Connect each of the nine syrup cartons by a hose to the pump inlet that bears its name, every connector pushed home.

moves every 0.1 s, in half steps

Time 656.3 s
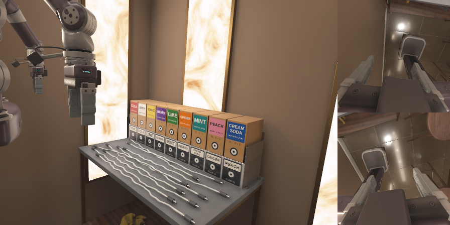C510 R452533371500600500565500424094e400429373 L333530511500600501564501424094e326429458

hold
B504500500
B513499502
R502500502 B526498503
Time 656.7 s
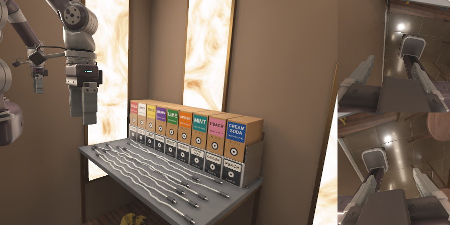C510 R452533372500600501565500424094e401429374 L333530512500600501565501424094e328429459

B539497505
B550496506
B558496507
B563495507
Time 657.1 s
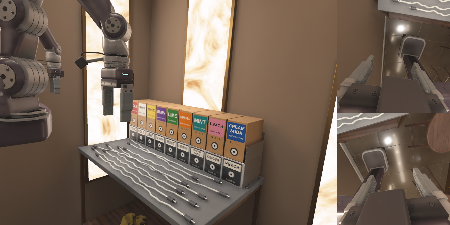C510 R472533388500600500567500425094e418429386 L351530526500600501566501425094e343429471

R498498498 L498498498 B566495507
B565495507
B561496507
B554496507
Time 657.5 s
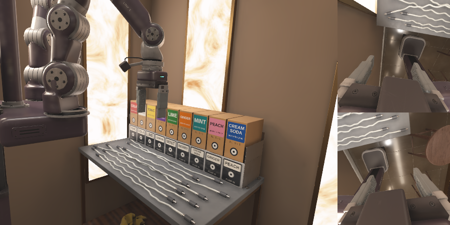C510 R494533406500600500568500427094e439429404 L370530541500600501568501426094e363429486

B545497506
B535498504
B522498502
hold
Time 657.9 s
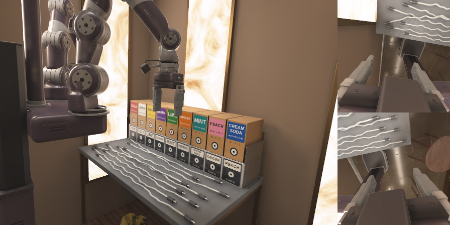C510 R505533416499600500569500427094e451429414 L379530550500600501568501427094e374429495

hold
hold
hold
hold
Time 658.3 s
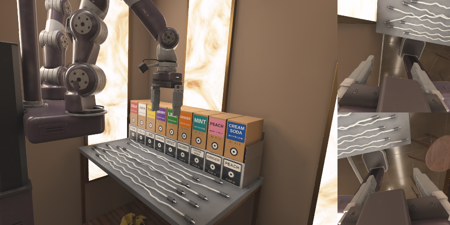C510 R503533414500600500569500427094e452429414 L377530548500600501568501427094e374429495

hold
hold
hold
hold
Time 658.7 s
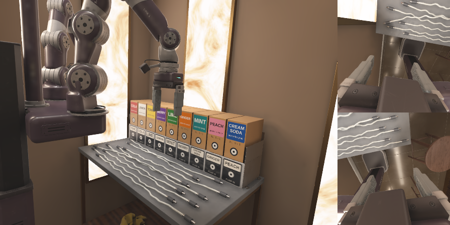C510 R504533415500600500569500427094e452429414 L378530549500600501568501427094e374429495

R498500498 L498500498
R500506500e500508500 L500506500e500508500
R500518500e500518500 L500518500e500518500
R500530500e498532500 L500530500e500532498
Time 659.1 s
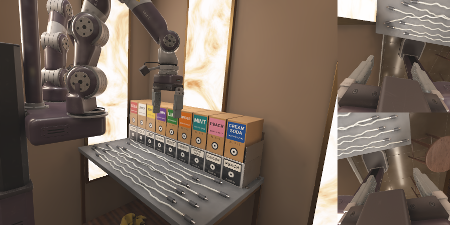C510 R504536415500600500569500427094e452431414 L378533549500600501568501427094e374431495

R500540500e500540500 L500540500e500540500
R498550500e504546499 L500550498e501546504
R498554498e508546501 L500554498e501546508
R500550498e506544499 L500550500e501544506
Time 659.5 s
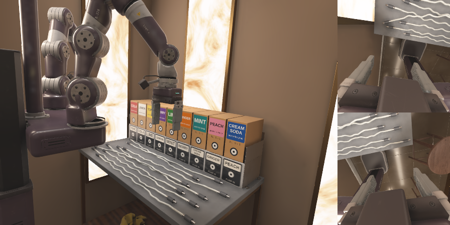C510 R504547415500600500569501427094e453440414 L378543549500600501568501427094e374440496

R500540500e500542500 L498540500e500542500
R500538500e498542500 L498538500e500542498
R500540500e498542500 L498540498e500542500
R500540498e498542500 L500540498e500542498
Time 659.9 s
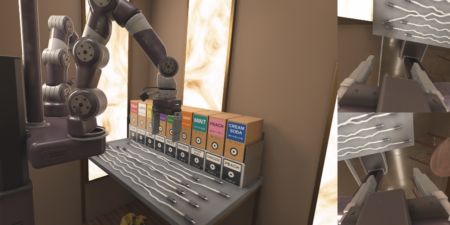C510 R504556415500600500569500427094e453449414 L378552549500600501568501427094e374449496

R500540500e498542500 L500540500e500544498
R498542500e498544500 L500542500e500544500
R498544500e500544500 L500546500e500544502
R500542498e500544500 L500544500e500544500
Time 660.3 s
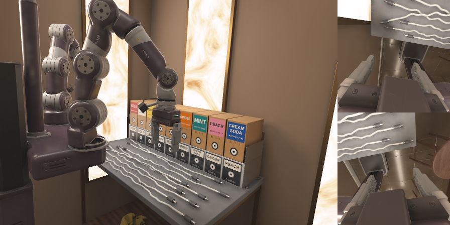C510 R504565415500600500569500427094e453458414 L378562549500600501568501427094e374458497

R500542498e500544500 L500542500e500544498
R500542500e500544500 L500540498e500544498
R500542500e500544500 L500542498e500542500
R500540500e498542500 L498540500e500542498
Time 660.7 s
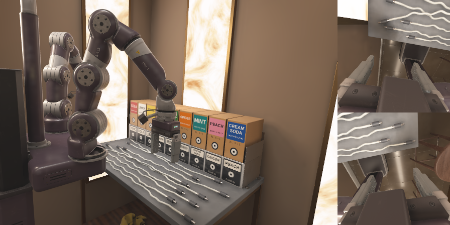C510 R504574415500600500569500427094e453467414 L378570549500600501568501427094e374467496

R498534500e492542499 L498534500e499542494
R498522500e490532500 L500522500e498534490
hold
hold
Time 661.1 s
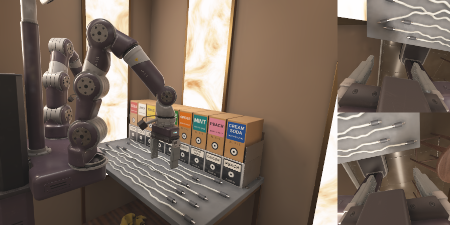C510 R504577415500600500569500427094e451473414 L378574549500600501568501427094e374474495

hold
hold
hold
L506506511502500498460
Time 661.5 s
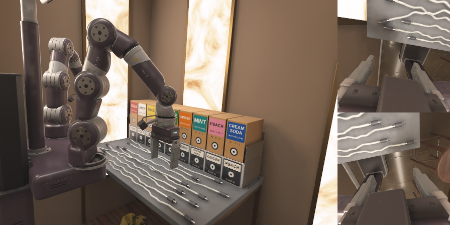C510 R504577415500600500569500427094e452473414 L378574549500600501568501427094e374473495

R500500498 L516514526504502497460
L530526550505504495460
L544536570507504491480
L552544583508504489500
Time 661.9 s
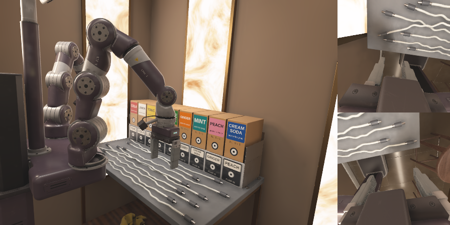C510 R504577414500600500569500427094e452473414 L384579558504600504567500426044e376476505

L555546586510504488500
L557546588512504488500
L557544588512504488500
L555544588512506488500
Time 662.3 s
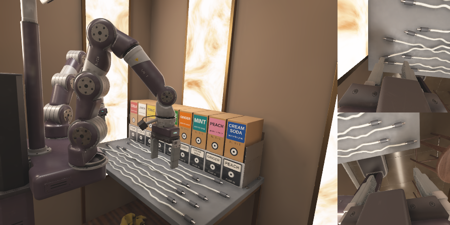C510 R504577415500600500569500427094e452473414 L397590579513599510564500423044e380484522

L555544588512506486500
L557544588512504486500
L557544588512504486500
L555544586512504486500
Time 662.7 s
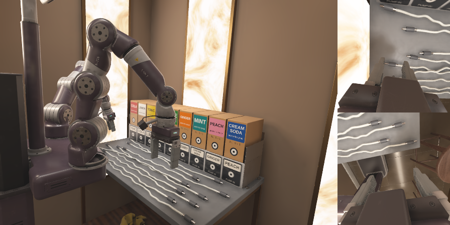C510 R504577415500600500569500427094e452473414 L409599597522596516561499421044e385495537

L555542586512504486500
L557542588512504488500
L557542588512506488500
L558540582510504488500
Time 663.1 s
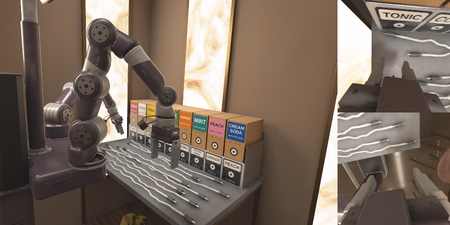C510 R504577415500600500569500427094e452473414 L421609615530593521558500419044e389511549

L557534574508504489500
L545526553507502493500
L532516533505500495500
L517504516
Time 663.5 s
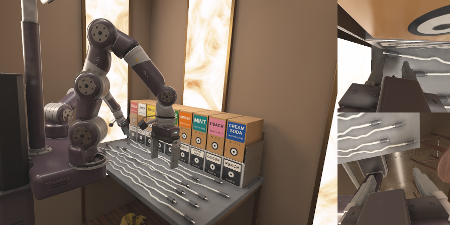C510 R504577415500600500569500427094e452473414 L429614625534591523558499418044e393524555

L505498505
hold
hold
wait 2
L500494498
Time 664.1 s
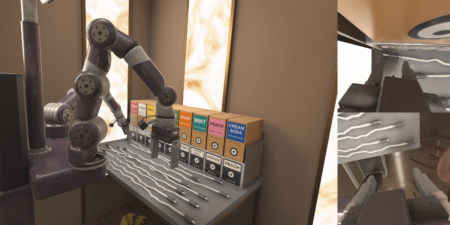C510 R504577415500600500569500427094e452473414 L429614625535591524558500418044e394525555

hold
hold
hold
L502508502
